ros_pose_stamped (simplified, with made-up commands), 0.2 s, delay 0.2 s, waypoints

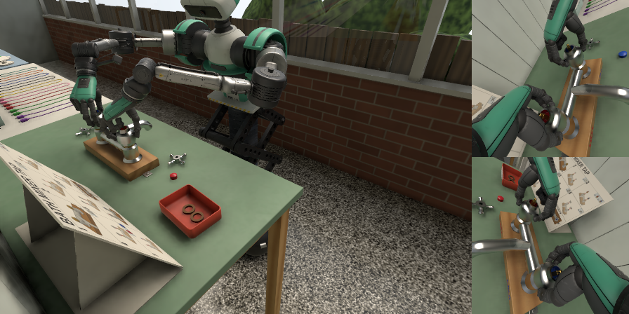R 616 -89 969, 0 -3 -100, 71 71 -3, 48, tips 16 14 125, 24 76 125, 6 77 125, -10 43 56, -22 42 51. L 617 86 969, -1 -2 -100, -71 71 -1, 47, tips 14 -13 124, 24 -75 125, 6 -76 125, -10 -43 56, -22 -42 51. Base. Camera 943 839 1380, -61 -56 -56, -66 75 -4
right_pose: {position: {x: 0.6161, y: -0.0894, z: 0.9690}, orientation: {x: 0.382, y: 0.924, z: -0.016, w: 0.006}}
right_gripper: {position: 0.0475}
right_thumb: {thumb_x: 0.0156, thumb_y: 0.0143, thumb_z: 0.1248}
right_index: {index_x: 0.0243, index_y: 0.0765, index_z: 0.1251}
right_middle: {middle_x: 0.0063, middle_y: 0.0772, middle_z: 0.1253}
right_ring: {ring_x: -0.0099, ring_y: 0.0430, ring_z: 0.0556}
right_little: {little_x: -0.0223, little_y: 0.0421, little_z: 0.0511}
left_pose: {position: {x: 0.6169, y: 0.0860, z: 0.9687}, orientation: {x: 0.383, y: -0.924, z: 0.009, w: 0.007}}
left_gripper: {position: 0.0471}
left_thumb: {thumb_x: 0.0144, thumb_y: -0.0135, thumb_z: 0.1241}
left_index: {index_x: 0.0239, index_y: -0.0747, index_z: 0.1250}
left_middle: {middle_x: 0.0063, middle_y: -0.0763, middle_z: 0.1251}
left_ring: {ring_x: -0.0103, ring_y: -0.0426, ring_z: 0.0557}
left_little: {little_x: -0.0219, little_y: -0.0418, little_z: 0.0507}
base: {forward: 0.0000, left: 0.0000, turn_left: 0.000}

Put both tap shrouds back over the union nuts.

right_pose: {position: {x: 0.6164, y: -0.0887, z: 0.9584}, orientation: {x: 0.382, y: 0.924, z: -0.016, w: 0.005}}
right_gripper: {position: 0.0330}
right_thumb: {thumb_x: 0.0156, thumb_y: 0.0263, thumb_z: 0.1228}
right_index: {index_x: 0.0236, index_y: 0.0703, index_z: 0.1243}
right_middle: {middle_x: 0.0060, middle_y: 0.0709, middle_z: 0.1232}
right_ring: {ring_x: -0.0099, ring_y: 0.0431, ring_z: 0.0553}
right_little: {little_x: -0.0219, little_y: 0.0422, little_z: 0.0512}
left_pose: {position: {x: 0.6163, y: 0.0856, z: 0.9595}, orientation: {x: 0.383, y: -0.924, z: 0.009, w: 0.007}}
left_gripper: {position: 0.0322}
left_thumb: {thumb_x: 0.0163, thumb_y: -0.0250, thumb_z: 0.1235}
left_index: {index_x: 0.0231, index_y: -0.0703, index_z: 0.1247}
left_middle: {middle_x: 0.0062, middle_y: -0.0701, middle_z: 0.1240}
left_ring: {ring_x: -0.0106, ring_y: -0.0421, ring_z: 0.0562}
left_little: {little_x: -0.0215, little_y: -0.0418, little_z: 0.0508}
base: {forward: 0.0002, left: -0.0003, turn_left: 0.000}
